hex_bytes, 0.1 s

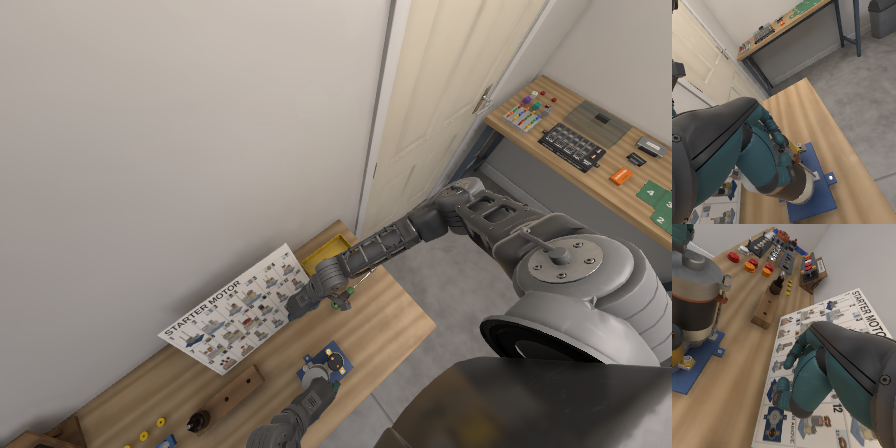R -96 854 103, 0 100 0, -88 0 -48, 5, tips 17 32 107, 18 62 108, 6 43 74, -10 40 66. L -31 829 -119, 5 100 -5, -70 0 -71, 5, tips 18 -32 107, 18 -62 108, 7 -43 74, -10 -40 66. Base. Camera 1027, 0 90 43, 100 0 0

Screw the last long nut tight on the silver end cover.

800800800800800800F19800800800800800800800800800800800800800800800800800800FEE800800800800811800800800800800800800800800800
